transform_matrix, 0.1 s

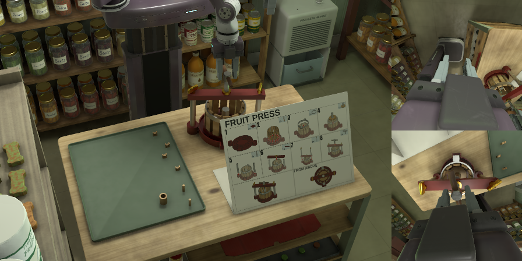R 422 103 1134, 15 -2 -99, -18 -98 0, 38. L 92 409 1132, 0 -1 -100, 99 -14 1, 38. Base. Camera 1646 -446 2173, -68 24 -69, 34 94 1
right matrix: 0.971 -0.182 0.154 0.422 -0.180 -0.983 -0.024 0.103 0.156 -0.004 -0.988 1.134; gripper: 0.038
left matrix: 0.137 0.991 0.004 0.092 0.991 -0.137 -0.012 0.409 -0.012 0.006 -1.000 1.132; gripper: 0.038
base: 0.000 0.000 0.000

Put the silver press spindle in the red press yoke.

right matrix: 0.971 -0.183 0.156 0.422 -0.181 -0.983 -0.028 0.100 0.158 -0.002 -0.987 1.137; gripper: 0.043
left matrix: 0.137 0.991 0.004 0.092 0.991 -0.137 -0.012 0.407 -0.011 0.006 -1.000 1.132
